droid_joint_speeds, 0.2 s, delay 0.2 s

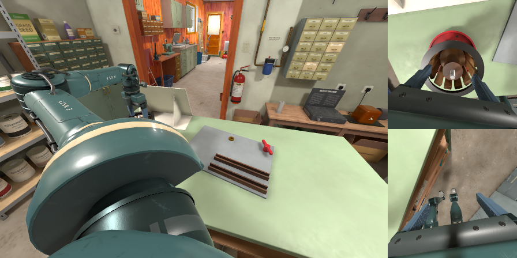R joints 131 42 -125 120 -66 72 -115, 379 -171 1079, 0 0 -100, 0 -100 0, 110. L joints 72 122 -82 75 -79 85 -18, 104 733 1039, 0 0 -100, 47 -88 1, 95. Torso joints 445. Base. Head 63 35. Camera 69 78 1389, 37 72 -58, 89 -46 0

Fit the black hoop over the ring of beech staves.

[0.00, -0.01, 0.00, 0.00, 0.00, 0.00, 0.01, 0.00, 0.02, -0.02, -0.08, -0.02, 0.01, -0.07, -0.01, 0.09, -0.001, 0.000, 0.000, 0.00, 0.00, 0.00]
